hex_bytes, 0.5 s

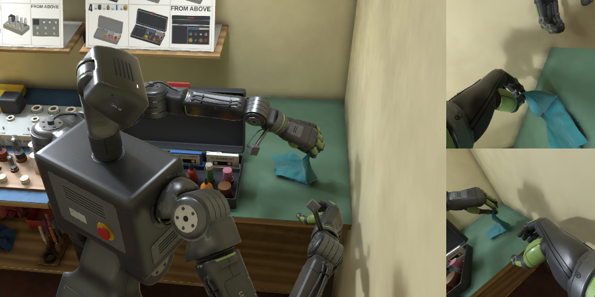R 190 1049 1010, -46 49 74, 85 -1 53, 45, tips 15 17 124, 21 77 125, 4 77 125, -13 77 122, -28 79 110. L 213 1008 1205, 37 85 38, -85 14 51, 0, tips 15 -45 121, 22 -56 125, 4 -54 123, -12 -52 122, -28 -54 109. Base. Camera 1953, -2 63 77, 100 4 0

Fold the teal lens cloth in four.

8008008008008008008728008008008008008008008008008008008008008008009217098DF8698B37C1FFF800800800800800800800800800800800800800800800800800800
